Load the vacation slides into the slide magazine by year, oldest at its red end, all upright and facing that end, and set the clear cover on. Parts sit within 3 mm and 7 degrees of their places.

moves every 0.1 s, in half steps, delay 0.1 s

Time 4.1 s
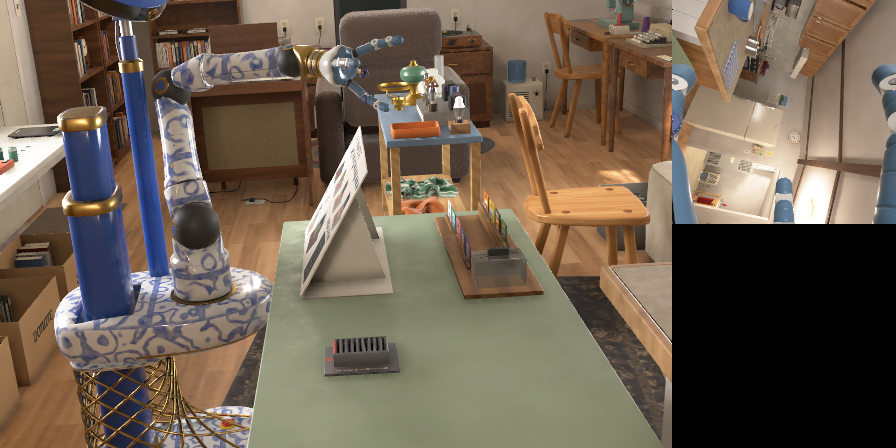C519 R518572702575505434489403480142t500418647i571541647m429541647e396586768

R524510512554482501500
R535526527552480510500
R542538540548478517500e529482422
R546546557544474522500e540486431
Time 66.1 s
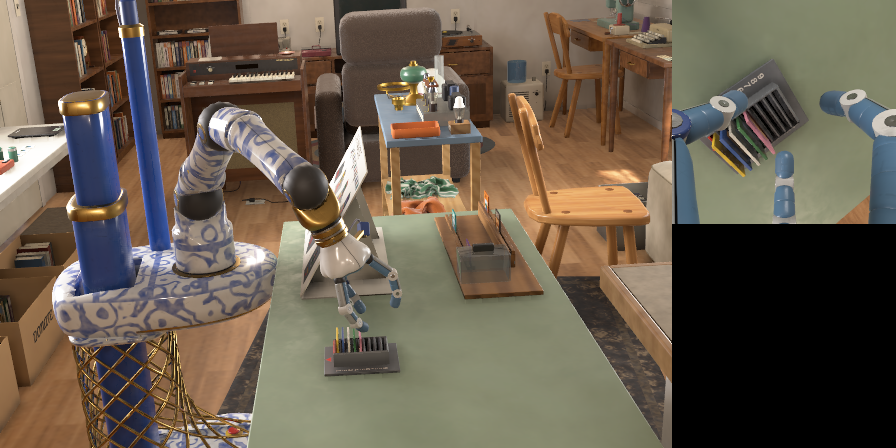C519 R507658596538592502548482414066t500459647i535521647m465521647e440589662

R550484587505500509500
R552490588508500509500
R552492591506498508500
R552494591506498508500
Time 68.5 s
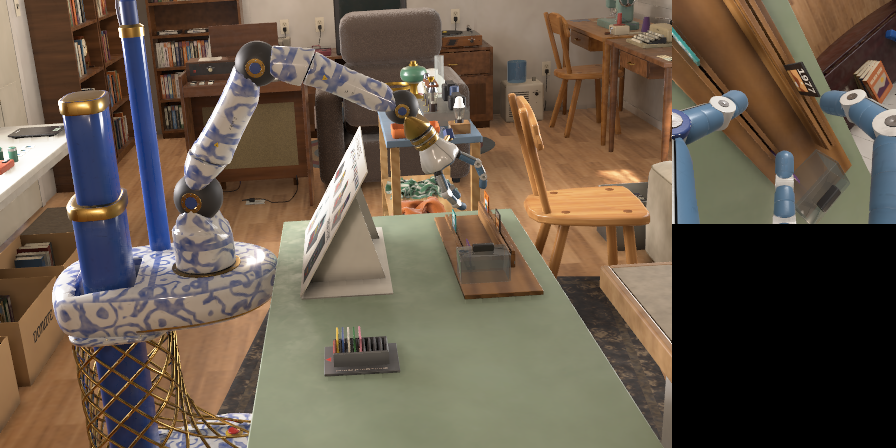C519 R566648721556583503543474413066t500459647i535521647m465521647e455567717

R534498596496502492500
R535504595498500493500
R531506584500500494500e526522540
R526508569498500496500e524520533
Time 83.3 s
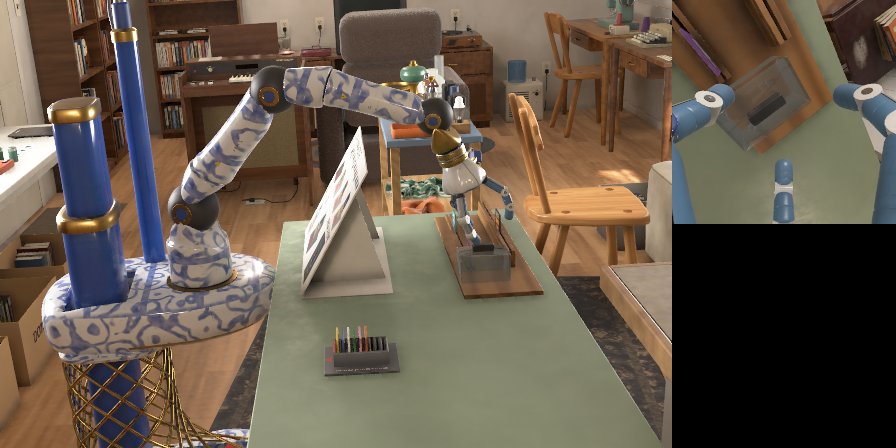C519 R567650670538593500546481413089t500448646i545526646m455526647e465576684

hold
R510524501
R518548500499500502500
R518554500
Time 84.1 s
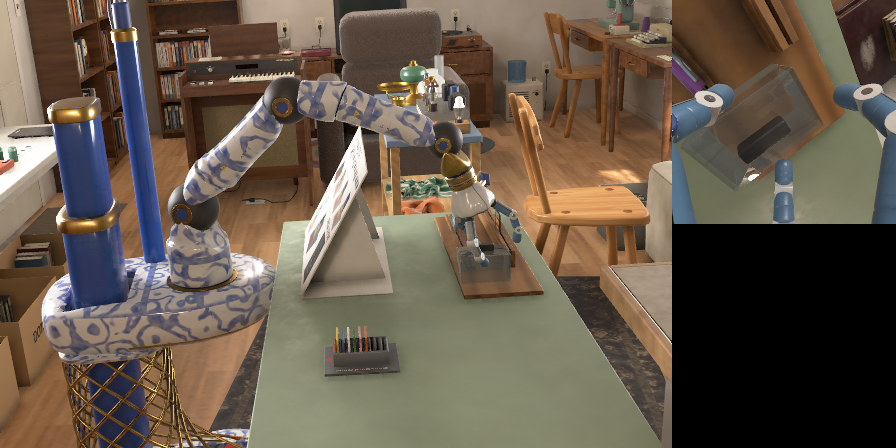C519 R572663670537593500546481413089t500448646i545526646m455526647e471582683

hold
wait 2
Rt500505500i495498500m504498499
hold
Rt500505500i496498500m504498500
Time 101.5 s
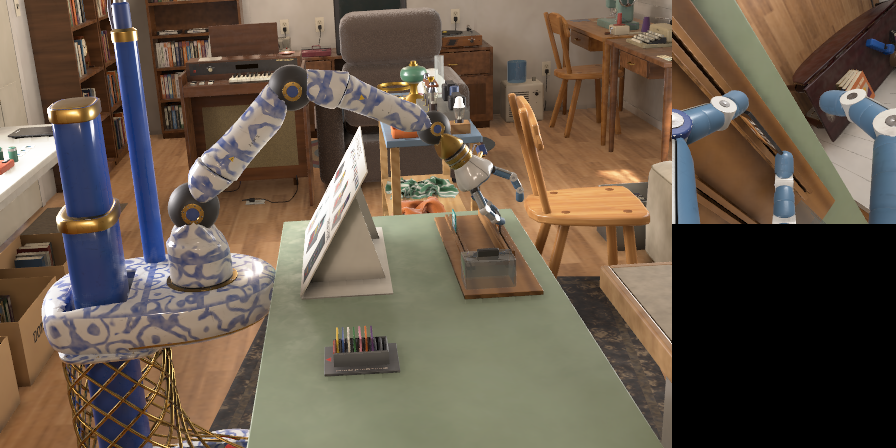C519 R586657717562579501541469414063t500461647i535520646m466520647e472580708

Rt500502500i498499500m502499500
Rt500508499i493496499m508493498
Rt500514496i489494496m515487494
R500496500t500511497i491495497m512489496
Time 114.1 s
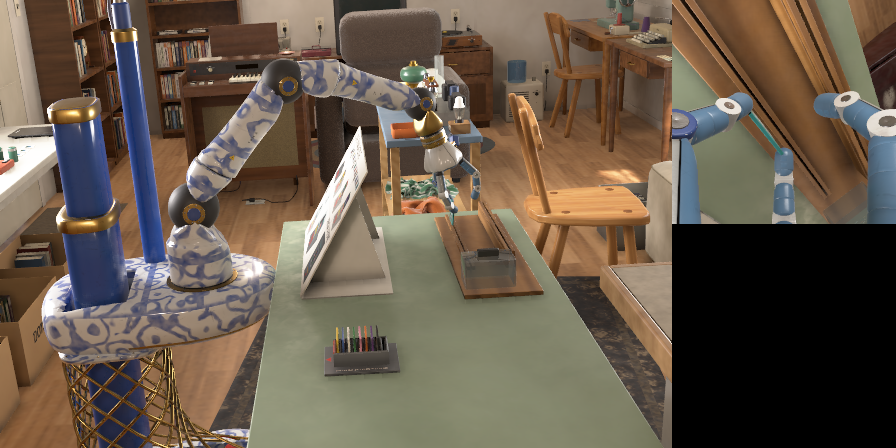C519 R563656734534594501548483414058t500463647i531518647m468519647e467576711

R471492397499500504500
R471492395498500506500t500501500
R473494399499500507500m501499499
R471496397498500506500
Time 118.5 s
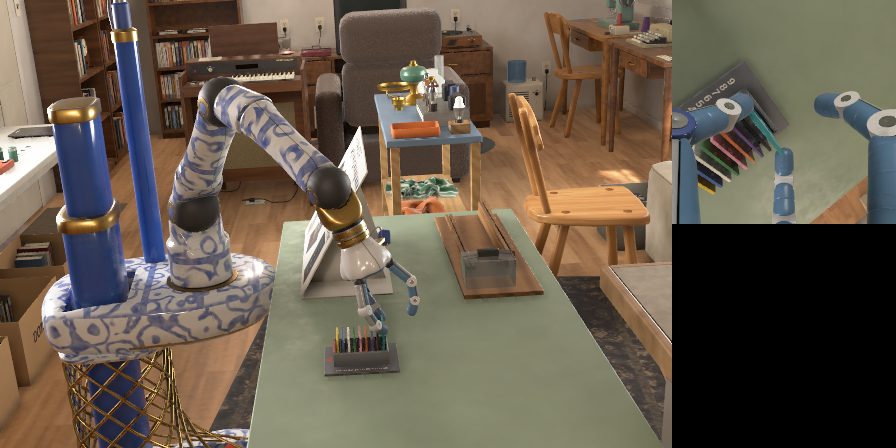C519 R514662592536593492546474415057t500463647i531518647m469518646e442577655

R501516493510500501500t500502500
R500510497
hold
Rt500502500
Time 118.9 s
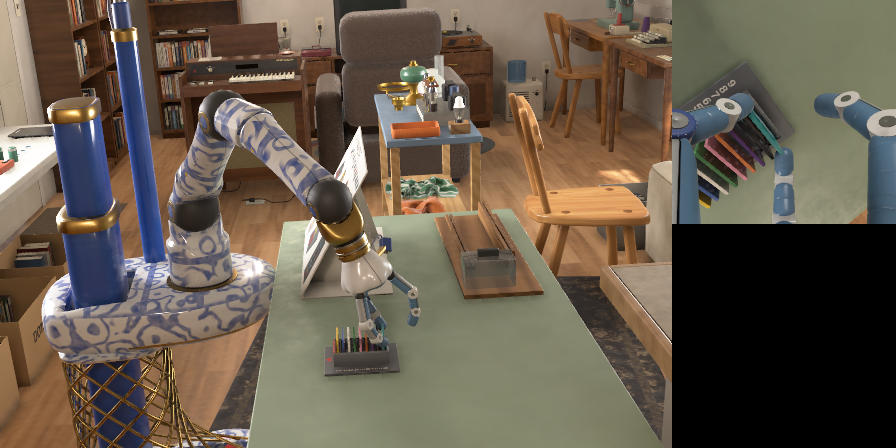C519 R514666590536593500546482413057t500463647i531518647m469518646e443581650

hold
Rt500499500i502502500m499499500
Rt500493500i507504500m493503500
Rt500485499i512507500m487507500
Rt500485499i512507500m486508500
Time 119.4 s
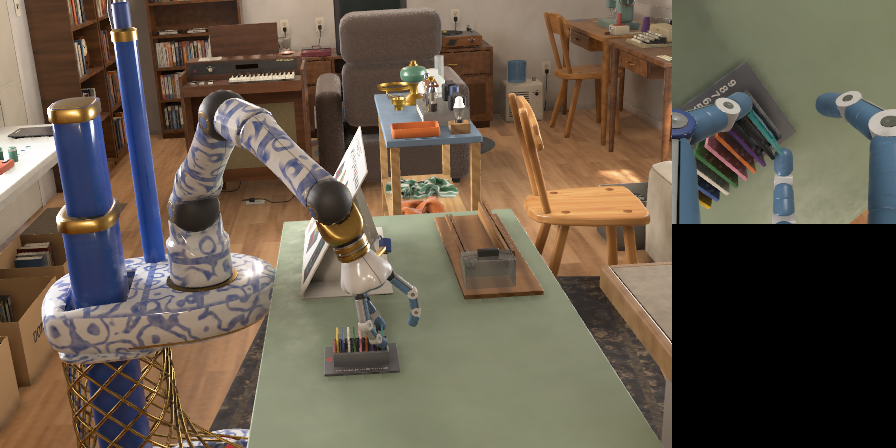C519 R514666590536593499546482413065t500459647i535520647m465519647e443581650

Rt500491500m491506500
Ri504502500m497503500
R500498500
R500484500t500501500
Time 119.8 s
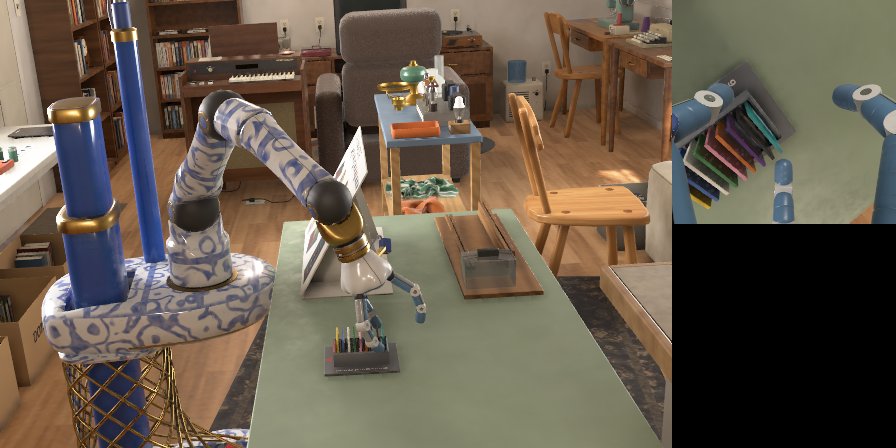C519 R514666590536593499546482413089t500447647i545526647m455526647e443581650

R502468501
R508452512
R519444527501500498500
R537450549
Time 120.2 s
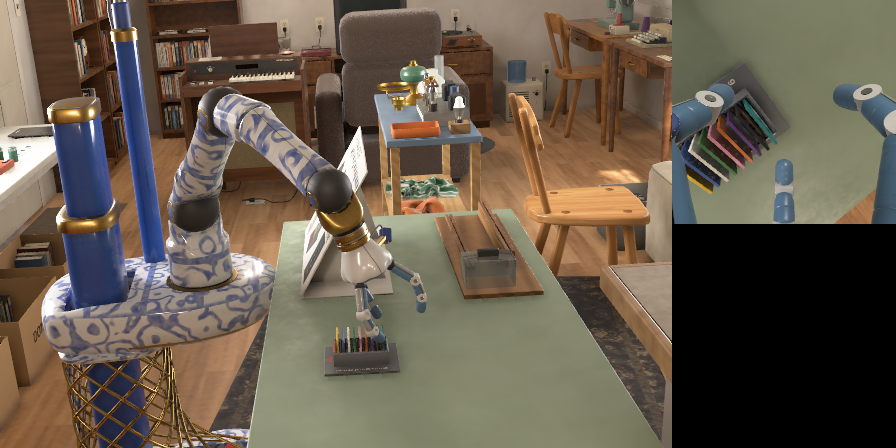C519 R515660591536593499546482413089t500448647i545526647m455526647e443579652

R551464567
R559478576500500497500
R559484579
R558490580500500497500
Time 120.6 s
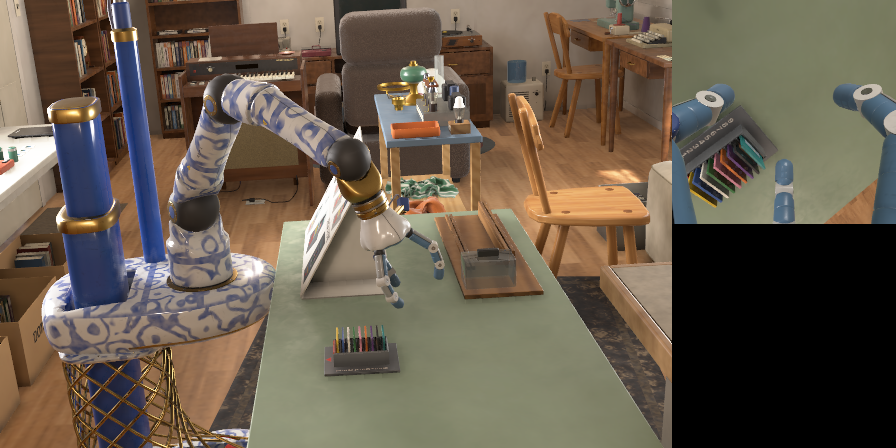C519 R527651607538593499546481413089t500448647i545526647m455526647e446574662

R558496580501500496500
R558496577501498496500
R559498579500498494500
R558500580
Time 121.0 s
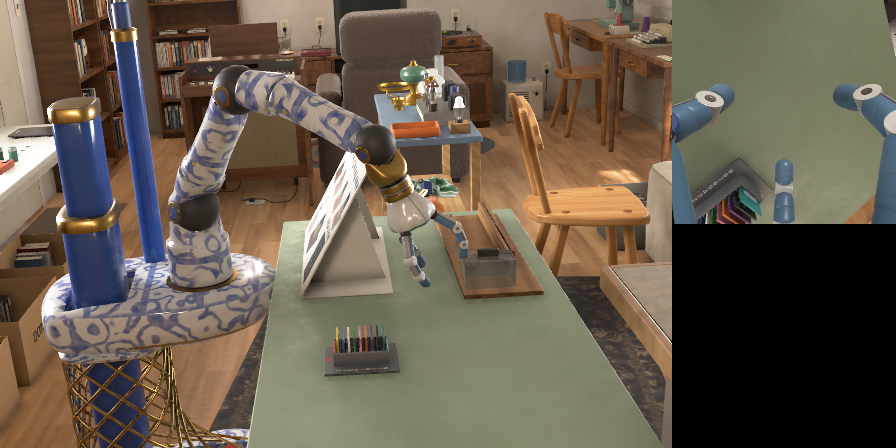C519 R538650622540592500545480413089t500448647i545526647m455526647e449572668

R558500580501500496500
R559500579501500496500
R559500579
R558500577500500497500
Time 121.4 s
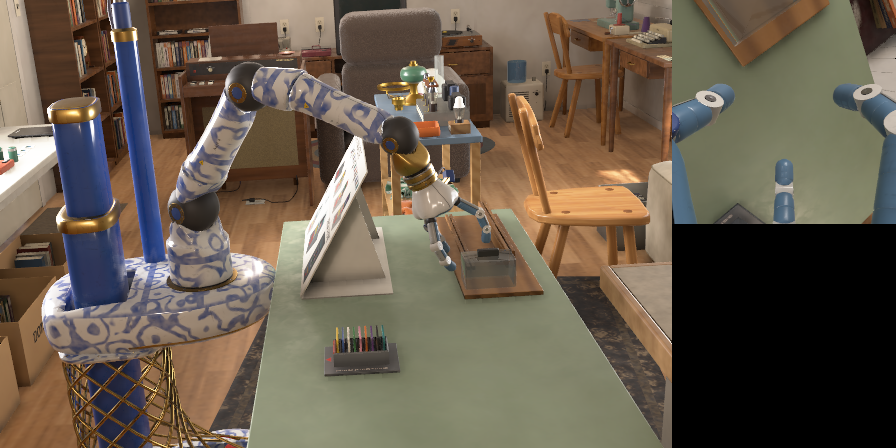C519 R552650640543590500545478413089t500448647i545526647m455526647e455572674

R553500573
R545498561
R535500548
R526500535
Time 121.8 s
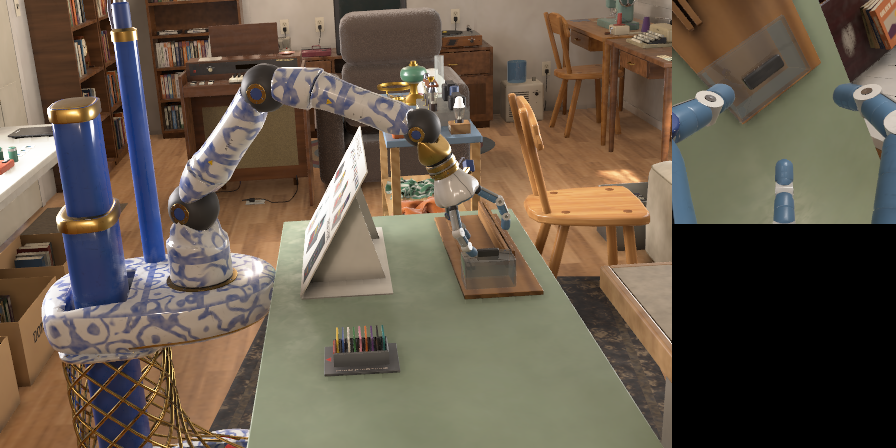C519 R564650655543590499545478413089t500448647i545526647m455526647e462575680

R519498524
R511500512
R502500504
hold
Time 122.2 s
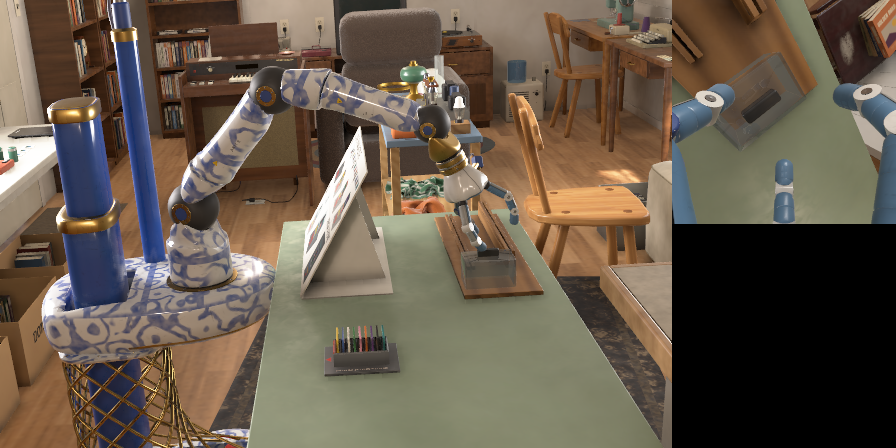C519 R568650661543590499545478413089t500448647i545526647m455526647e465576682

hold
R510524503500498500500
R518546507501498498500
R518550507
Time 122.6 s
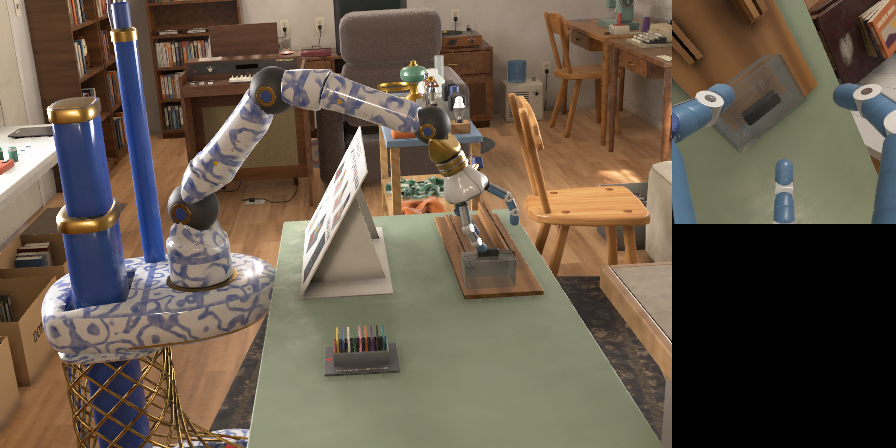C519 R569652661544590500545478414089t500448647i545526647m455526647e466577682

R513544506
R509536502
R506526500
R502512501
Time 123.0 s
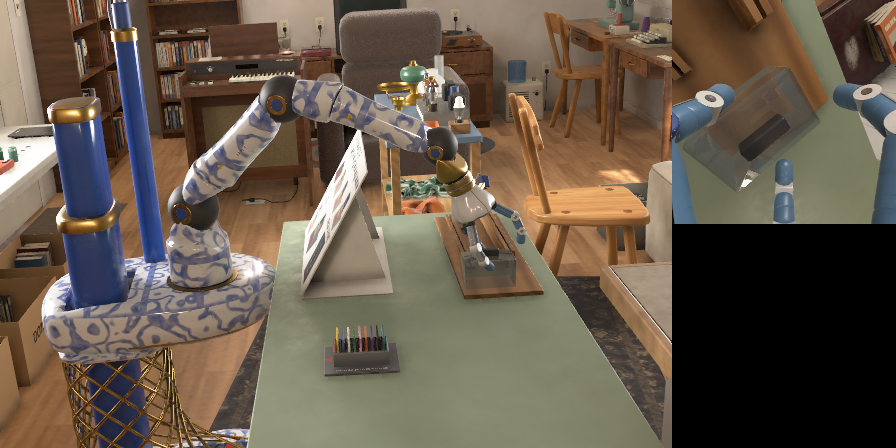C519 R572662662544590500545478414089t500448647i545526647m455526647e470581681

hold
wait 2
Rt500503500i498499500m502498500
R500500500t500505500i496498500m504497500
Rt500505500
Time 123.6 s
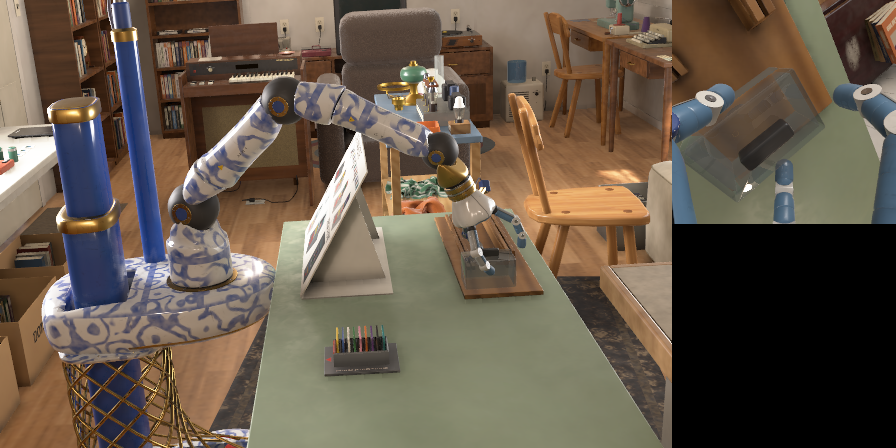C519 R573664663544590500545478414088t500448647i545526647m455526647e470582681

Rt500505500i496498500m504498500
Ri496498500m504498500
Rt500515497i481489496m519489496
Rt500526493i469482489m531482489
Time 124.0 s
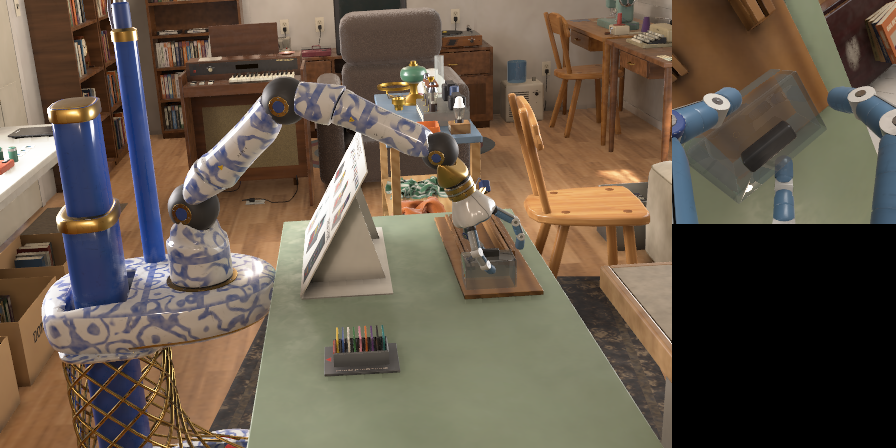C519 R573664663544590500545478414077t500454647i540523647m459523647e470582681

Rt500520495i478487493m524484492
R500496500t500517497i493496499m515482496
R498482499t500512498i510506505m506480497
R495464496t500509499i513508506m502482499
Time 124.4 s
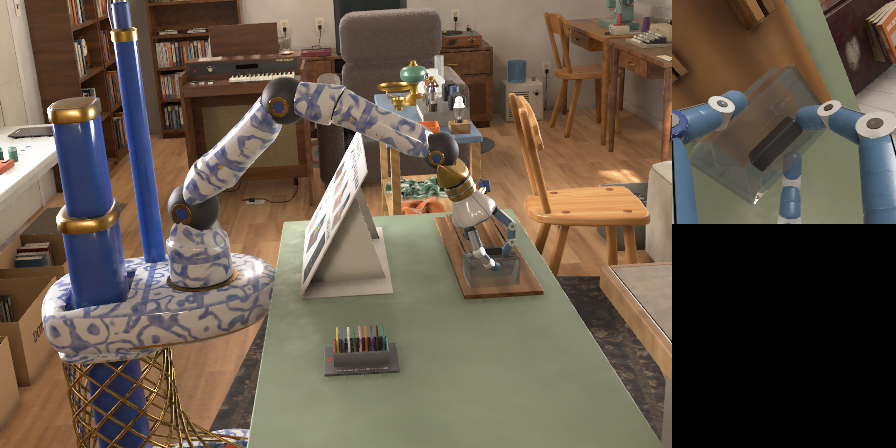C519 R573664663544590500545478414052t500458646i517510640m469527646e470582681

R484448481t500507499i510506503m501486499
R468442463t500506499i506504501m502490499
R448450443t500505499i504502500m504493499
R436464430i504502501m504494499
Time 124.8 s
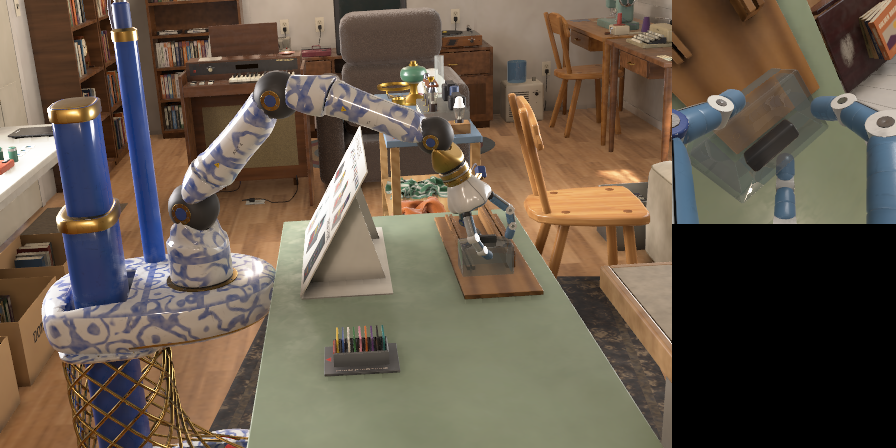C519 R569654658544590500545478414065t500457647i529517645m462523647e466578680

R429476422t500504499i504502500m504495499e449478467
R429486419i503502500m503495499
R429492419m503496499
R429496419t500504500i502501501
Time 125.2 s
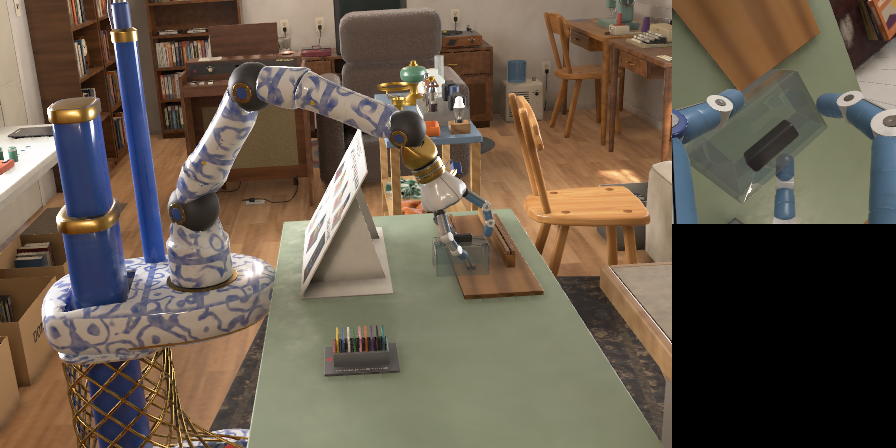C519 R552648640545589500545478414069t500456646i533520646m461523647e452571673

R428498421t500503500
R428500421
R428500421
R428500418
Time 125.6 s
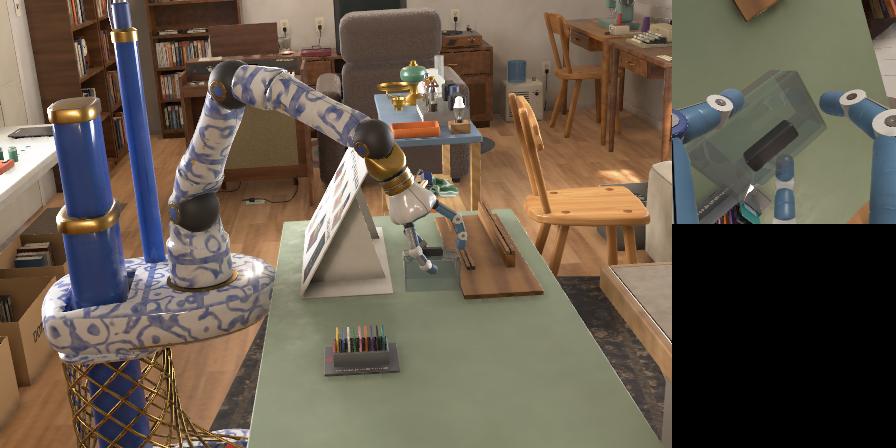C519 R537647625545589500545478414071t500456647i535520647m461523647e445570669

R426500420
R428500421
R429502422
R433504425
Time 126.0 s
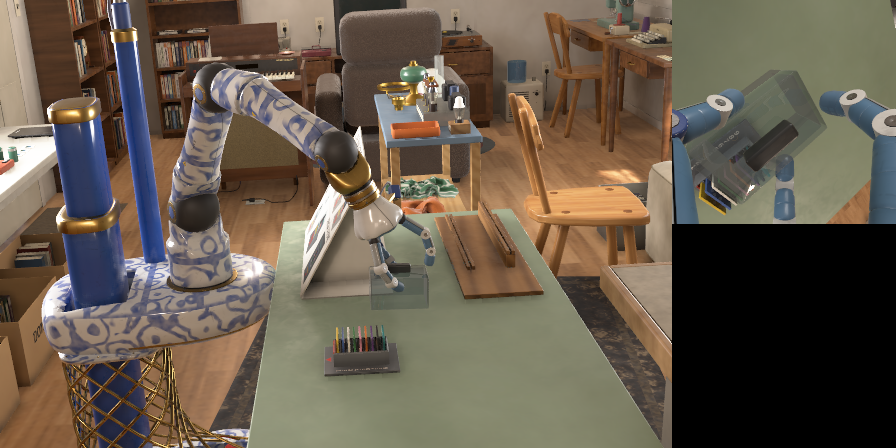C519 R519648605545589501545478414071t500456647i535520647m461523647e438571661

R442504435
R456504450m503497500
R467506464
R478508476
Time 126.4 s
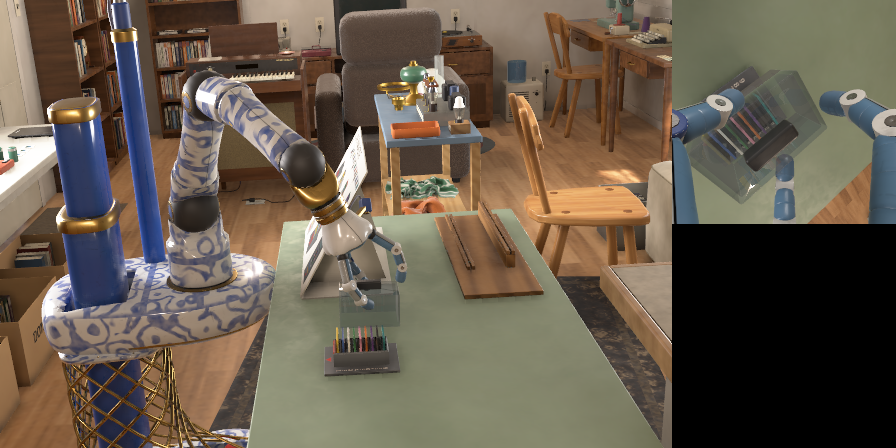C519 R507649592544590501545478414071t500456647i535520647m461524647e435574656

R489502488
R497500497
R500500500
hold
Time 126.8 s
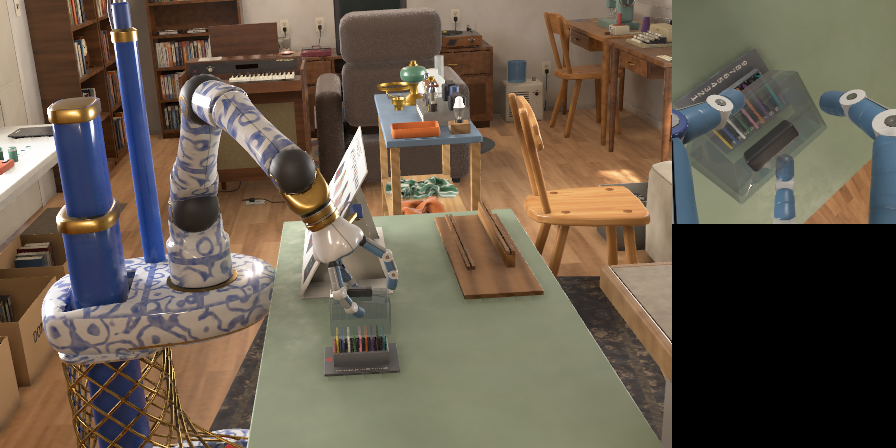C519 R505650589544590501545478414071t500456647i535520647m461524647e434574655

R499500502498500499500
R496500505498498496500
R494502508498498493500
R495510506
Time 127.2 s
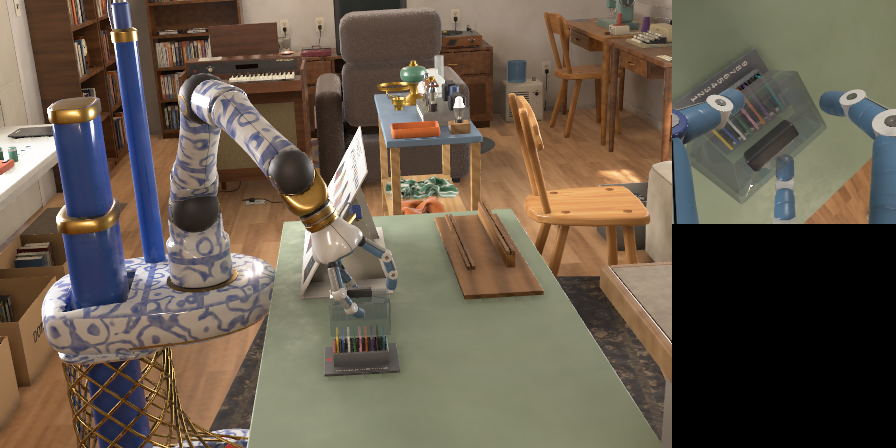C519 R505650590546589500546477414071t500456647i535520647m461524647e433573655

R499520504
R502528501
R500530500
R500528500
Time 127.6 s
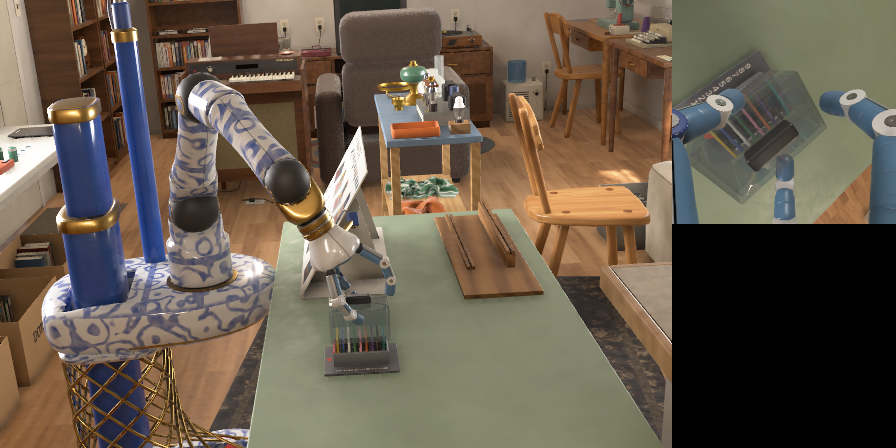C519 R504655591548588500545475414071t500456647i535520647m461524647e433574655

R500524500
R500526500
R499526502
R498522499
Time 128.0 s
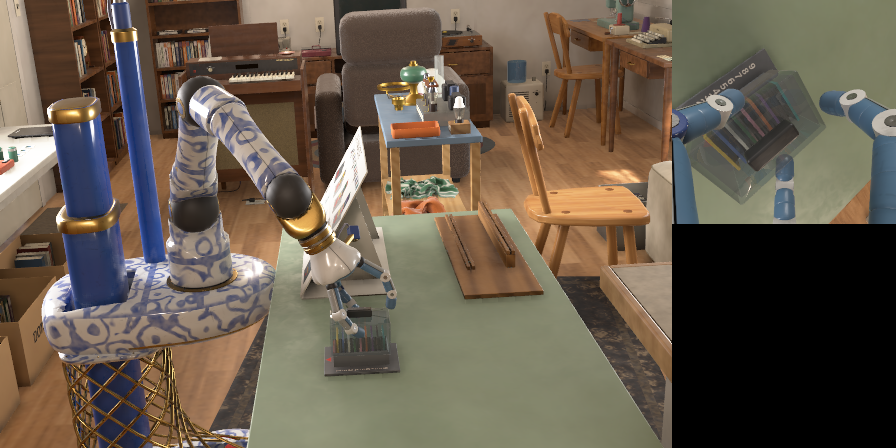C519 R504660591547588500545476414071t500456647i535520647m461524647e433575653

R498518499
R500512500
R500508500
hold
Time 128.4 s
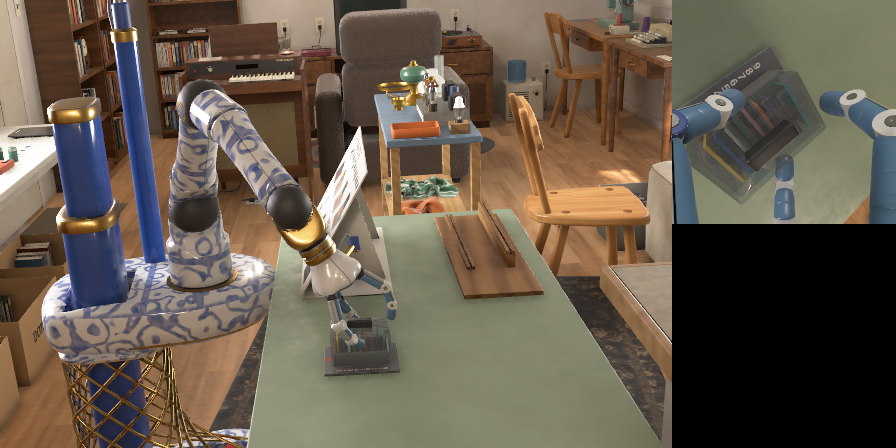C519 R504665591548588500545476414071t500456647i535520647m461524647e433576652

hold
Rt500502500m503497500
Rt500501500m501499500
Rt500499500m499500500
Rt500499500i501501500m499501500
Rt500498500i502501500m498501500
Rt500497500i503502500m497501500
Rt500494500i507504500m495502500
Rt500494500i509505500m495502500
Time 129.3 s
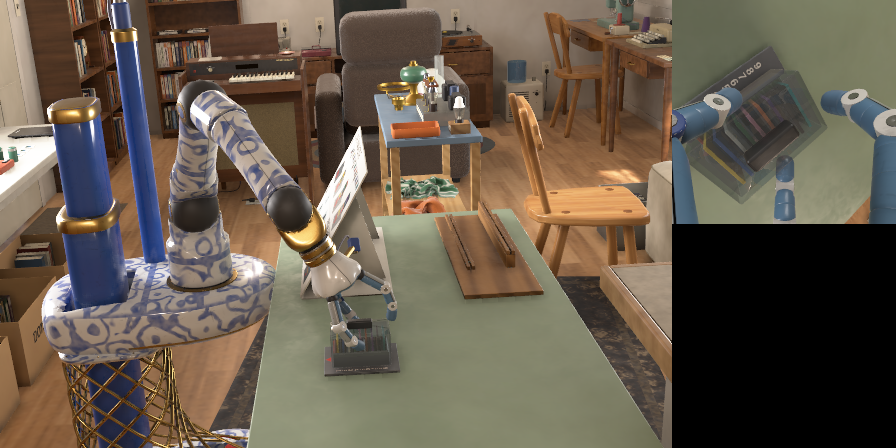C519 R504665591547588500545476414075t500453647i537521647m459525647e433576652

Rm497501500
hold
R500496500
R496478502
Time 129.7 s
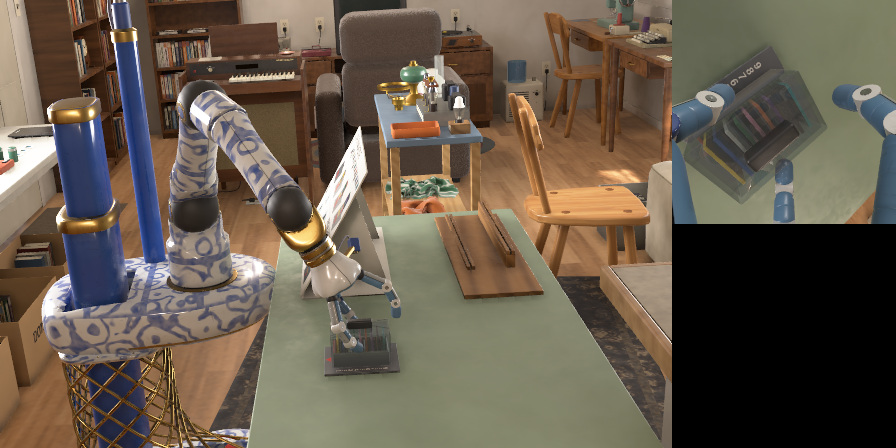C519 R504665591547588500545476414088t500448647i545526647m455526647e433576652

R489456507
R478438523
R465430541
R459428552
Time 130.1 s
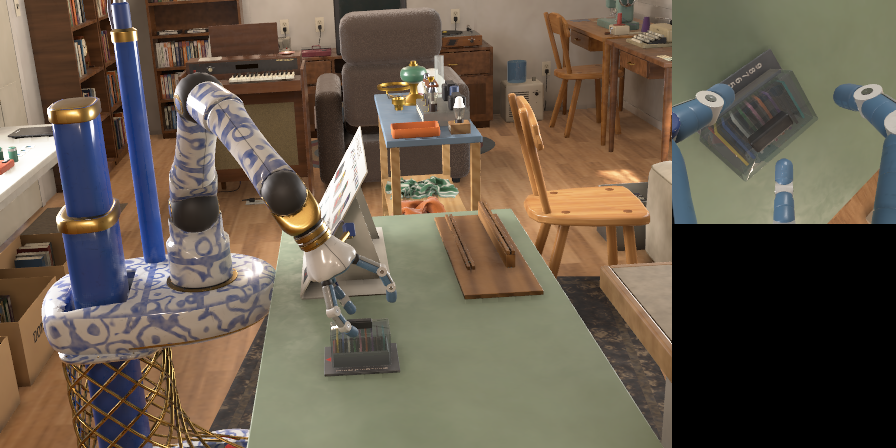C519 R501656593548588500545475414089t500448647i545526647m455526647e431572657

R461436553
R467450545
R476464535
R487480518
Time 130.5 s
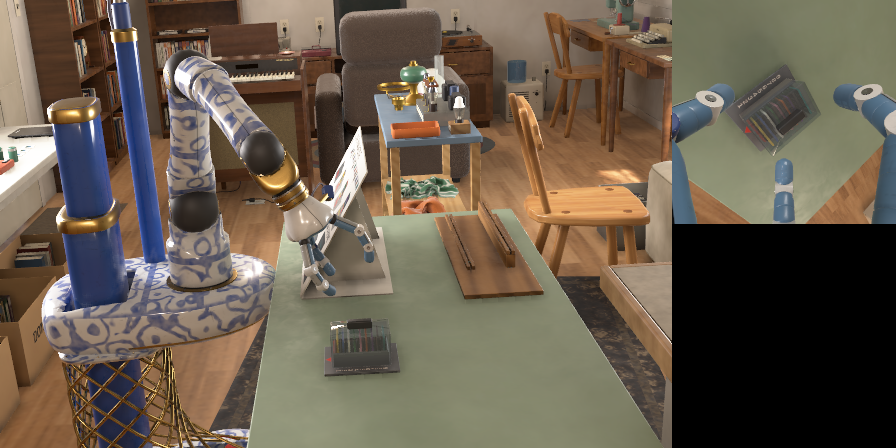C519 R492642605548588499545475414089t500448647i545526647m455526647e424562674

hold
R500500500
hold
hold
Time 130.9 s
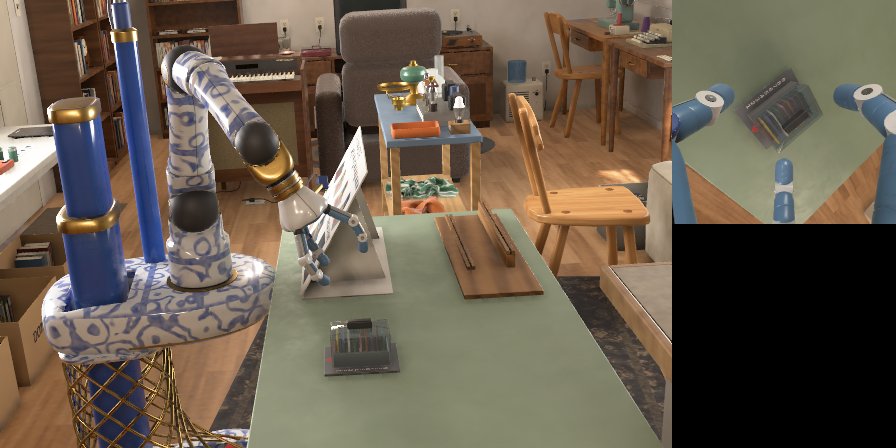C519 R491640606547588500545475414089t500448647i545526647m455526647e424562674

hold
hold
hold
hold
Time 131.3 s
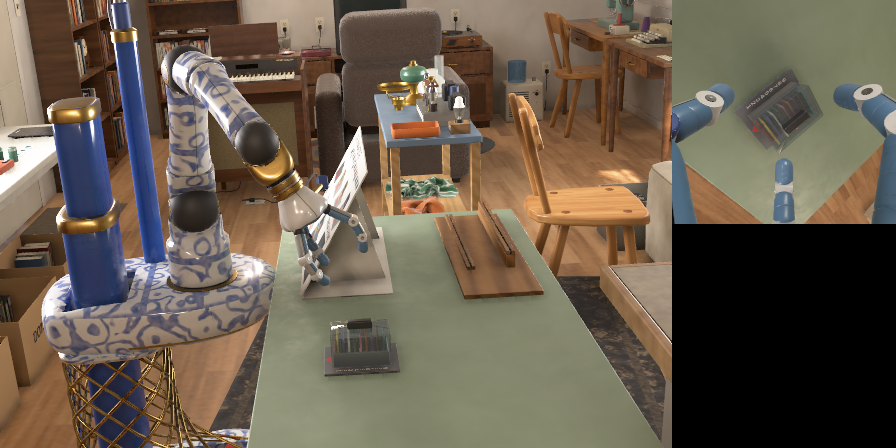C519 R491640606547588500545476414089t500448647i545526647m455526647e424562674

hold
hold
hold
hold
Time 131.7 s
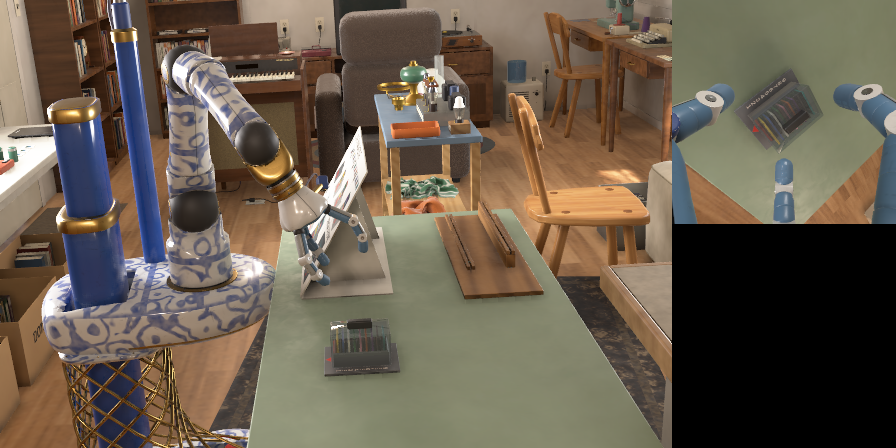C519 R491640606547588500545476414089t500448647i545526647m455526647e424562674

done
